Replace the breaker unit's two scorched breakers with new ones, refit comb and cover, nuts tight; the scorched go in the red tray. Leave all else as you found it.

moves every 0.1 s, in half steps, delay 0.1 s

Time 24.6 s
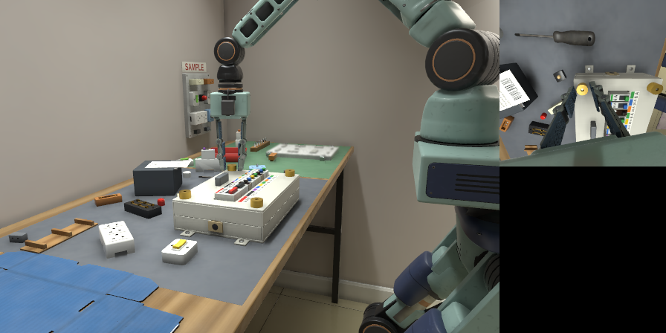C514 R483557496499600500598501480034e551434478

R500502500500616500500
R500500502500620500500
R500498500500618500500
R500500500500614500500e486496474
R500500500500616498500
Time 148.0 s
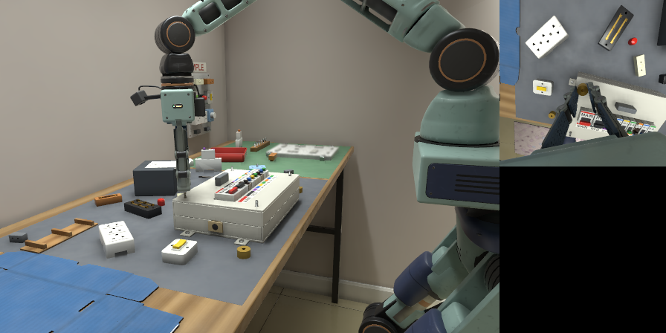C514 R462552440500600500488500599023e534443468

R487482482500586500500
R484490474500598500500
R479494471502604500500
R481500471502604500500
R479504471502606500500
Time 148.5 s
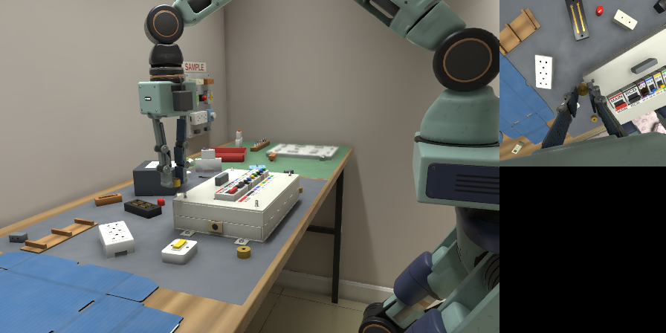C514 R458549434500600500560500580023e532439458

R482510474500608500500
R484516478500608500500
R489524483500608502500
R492530485500608502500
R492534487500606500500
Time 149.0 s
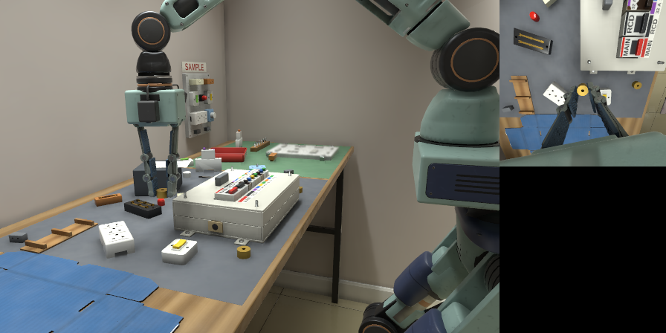C514 R454552428500600500600500492023e528440446

R492536489500604500500
R492538489500594500500
R495542491500578500500
R495548495500552500500
R499554496500530500500
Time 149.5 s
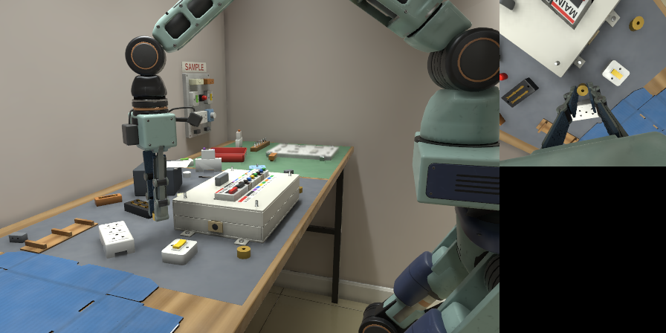C514 R452564424500600500552500415023e524444436

R500546500
R500534500
R500522500500500500500
R500512500
hold
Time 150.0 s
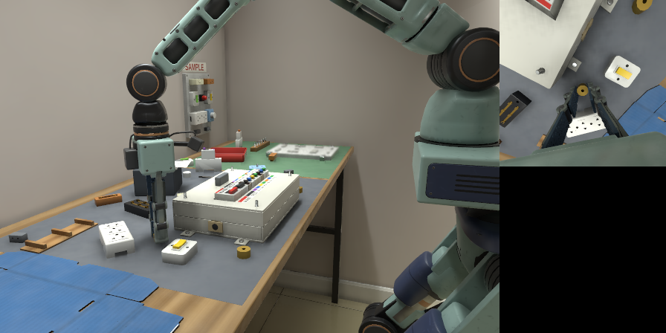C514 R452574424500600500544500410023e519450435

R502500500500500500512
hold
R500500500
hold
hold
